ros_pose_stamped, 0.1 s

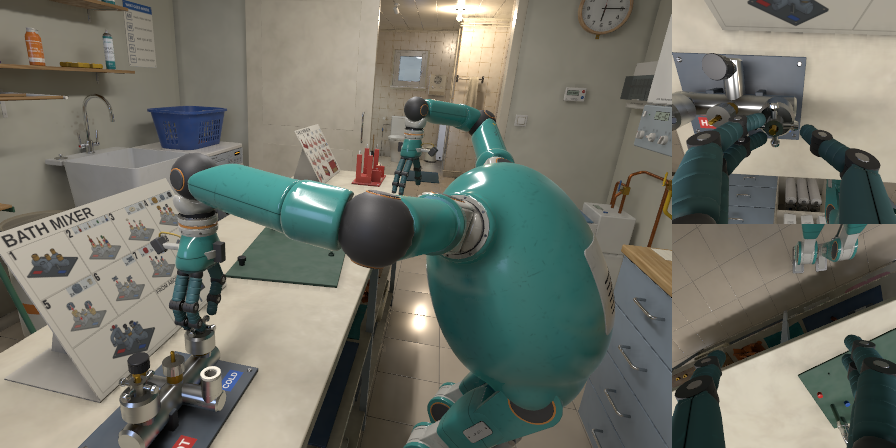R 345 -239 201, 0 -1 -100, 4 100 -1, 126, tips 0 -75 146, 12 74 147, -12 74 147. L 353 577 122, -2 3 -100, 32 -95 -3, 37, tips 0 27 145, 12 -28 146, -12 -26 147. Base. Camera -151 974 501, 50 -80 -33, -84 -54 5
right_pose: {position: {x: 0.3448, y: -0.2385, z: 0.2012}, orientation: {x: 0.018, y: 1.000, z: -0.006, w: 0.001}}
right_gripper: {position: 0.1261}
right_thumb: {thumb_x: 0.0000, thumb_y: -0.0749, thumb_z: 0.1456}
right_index: {index_x: 0.0115, index_y: 0.0736, index_z: 0.1467}
right_middle: {middle_x: -0.0115, middle_y: 0.0736, middle_z: 0.1467}
left_pose: {position: {x: 0.3534, y: 0.5766, z: 0.1217}, orientation: {x: -0.987, y: -0.161, z: 0.007, w: 0.016}}
left_gripper: {position: 0.0366}
left_thumb: {thumb_x: 0.0000, thumb_y: 0.0266, thumb_z: 0.1454}
left_index: {index_x: 0.0115, index_y: -0.0281, index_z: 0.1464}
left_middle: {middle_x: -0.0115, middle_y: -0.0262, middle_z: 0.1466}
base: {forward: 0.0000, left: 0.0000, turn_left: 0.000}

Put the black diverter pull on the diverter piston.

right_pose: {position: {x: 0.3448, y: -0.2386, z: 0.2012}, orientation: {x: 0.018, y: 1.000, z: -0.006, w: 0.001}}
left_pose: {position: {x: 0.3533, y: 0.5765, z: 0.1415}, orientation: {x: -0.986, y: -0.164, z: 0.007, w: 0.016}}
left_gripper: {position: 0.0371}
left_thumb: {thumb_x: 0.0000, thumb_y: 0.0269, thumb_z: 0.1453}
left_index: {index_x: 0.0115, index_y: -0.0269, index_z: 0.1464}
left_middle: {middle_x: -0.0115, middle_y: -0.0262, middle_z: 0.1465}
base: {forward: 0.0000, left: -0.0001, turn_left: 0.000}
